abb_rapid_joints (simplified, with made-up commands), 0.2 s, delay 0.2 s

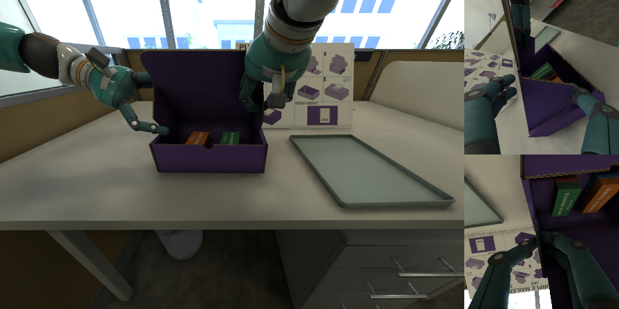R joints 90 48 -70 124 35 -91 6, 525 -58 137, 68 6 -73, 1 100 8, 0, tips 0 -11 144, 12 2 143, -12 5 145. L joints 76 69 -68 84 154 -55 -47, 533 133 123, -2 -91 -42, -71 31 -63, 82, tips 0 49 146, 12 -50 147, -12 -49 147. Torso joints 419. Base. Head 0 32. Camera 190 0 222, 85 0 -53, 0 -100 0
T_ROB_R: MoveAbsJ [89.9,48.4,-70.2,124.4,35.2,-90.5,6.2], v10, fine, tool0;
T_ROB_R: g_MoveTo 0.0;
T_ROB_R: Set_thumb [0.0,-11.3,144.4];
T_ROB_R: Set_index [11.5,1.9,143.3];
T_ROB_R: Set_middle [-11.5,4.8,145.4];
T_ROB_L: MoveAbsJ [76.2,68.7,-67.5,84.1,154.1,-54.6,-47.4], v10, fine, tool0;
T_ROB_L: g_MoveTo 81.5;
T_ROB_L: Set_thumb [0.0,49.4,145.7];
T_ROB_L: Set_index [11.5,-49.8,146.8];
T_ROB_L: Set_middle [-11.5,-48.7,146.7];
Set_torso [419.3];
Set_base [0.0,0.0,0.0];
Set_head [-0.1,32.0];

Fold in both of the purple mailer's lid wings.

T_ROB_R: MoveAbsJ [87.7,47.4,-74.1,126.3,25.5,-91.7,9.3], v80, fine, tool0;
T_ROB_R: Set_thumb [0.0,4.7,137.2];
T_ROB_R: Set_index [11.5,-17.2,131.3];
T_ROB_R: Set_middle [-11.5,-2.3,142.8];
T_ROB_L: MoveAbsJ [69.3,66.5,-59.4,84.3,147.4,-55.5,-51.0], v200, fine, tool0;
T_ROB_L: g_MoveTo 75.4;
T_ROB_L: Set_thumb [0.0,46.6,145.7];
T_ROB_L: Set_index [11.5,-46.8,146.8];
T_ROB_L: Set_middle [-11.5,-44.4,146.7];
